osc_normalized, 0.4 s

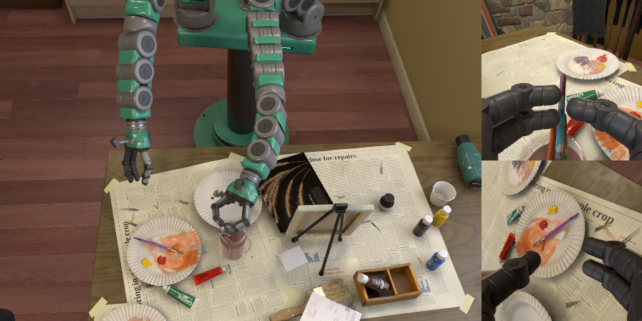R 881 -281 175, 69 8 -72, -45 -73 -51, 38, tips 0 -29 146, 12 27 147, -12 27 146. L 1030 -13 186, 88 -40 -28, -44 -89 -14, 4, tips 0 13 130, 12 -9 130, -12 -9 130. Camera 1603 33 1365, -56 -1 -83, -7 100 3

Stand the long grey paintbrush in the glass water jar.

[0.001, 0.003, 0.000, 0.000, 0.000, 0.000, 0.38, 0.000, 0.000, 0.000, 0.000, 0.000, 0.000, 0.000, 0.000, 0.000, -0.142, 0.073, 0.077, 0.001, 0.018, -0.001, 0.30, 0.000, 0.114, 0.000, 0.000, -0.132, -0.001, 0.000, -0.132, -0.001]
